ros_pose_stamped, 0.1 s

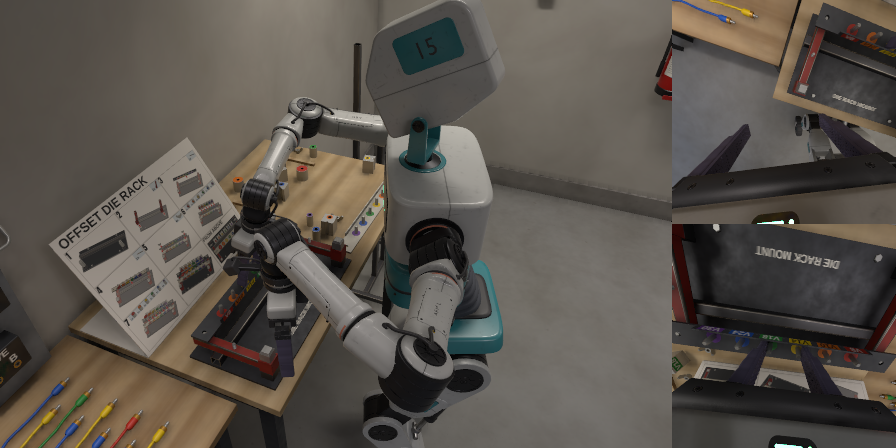R 477 48 91, 20 -6 -98, 33 94 1, 61. L 336 335 193, 0 0 -100, 11 -99 0, 128. Base. Camera 197 963 1004, 5 -77 -63, -100 -6 -1
right_pose: {position: {x: 0.4774, y: 0.0481, z: 0.0909}, orientation: {x: 0.169, y: 0.980, z: -0.012, w: 0.103}}
right_gripper: {position: 0.0615}
left_pose: {position: {x: 0.3357, y: 0.3347, z: 0.1927}, orientation: {x: 0.998, y: 0.056, z: 0.001, w: 0.000}}
left_gripper: {position: 0.1280}
base: {forward: 0.0000, left: 0.0000, turn_left: 0.000}

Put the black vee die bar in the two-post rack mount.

right_pose: {position: {x: 0.4764, y: 0.0480, z: 0.0879}, orientation: {x: 0.168, y: 0.980, z: -0.017, w: 0.105}}
right_gripper: {position: 0.0515}
left_pose: {position: {x: 0.3352, y: 0.3347, z: 0.1929}, orientation: {x: 0.998, y: 0.056, z: 0.001, w: 0.000}}
